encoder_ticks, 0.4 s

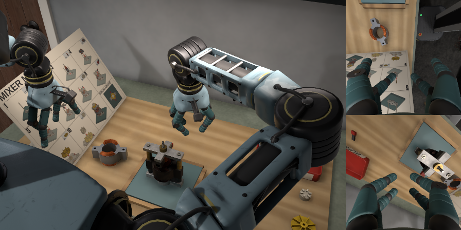R joints 108 37 -105 98 -85 80 120, 516 -141 206, 15 -2 -99, -49 87 -9, 25, tips 18 -21 131, 19 21 131, -19 21 131, -19 -21 131. L joints 102 59 -93 123 -81 92 -119, 392 194 211, 0 -1 -100, -100 6 0, 112, tips 19 64 132, 19 -71 129, -19 -24 131, -19 24 131. Torso joints 755. Base. Camera -116 -324 780, 72 27 -64, 34 -94 -1
3274,2473,855,3165,1082,2963,3408,25,18,-21,131,19,21,131,-19,21,131,-19,-21,131,3206,2720,987,3451,1127,3094,694,112,19,64,132,19,-71,129,-19,-24,131,-19,24,131,755,0,0,2048

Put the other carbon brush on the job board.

3271,2378,861,3147,1058,2939,3868,26,18,-20,131,19,21,131,-19,20,131,-19,-20,131,3206,2720,987,3452,1127,3094,694,112,19,64,131,19,-71,129,-19,-24,132,-19,24,131,755,0,0,2048
